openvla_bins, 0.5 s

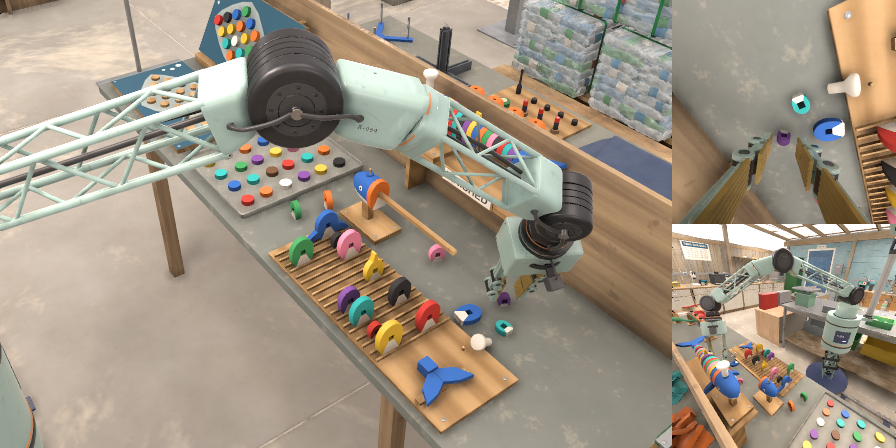R 339 128 1390, -4 46 89, -99 7 -8, 42. Base. Camera 1027, 0 -77 -63

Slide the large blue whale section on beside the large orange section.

83 58 104 109 116 105 61 128 128 128
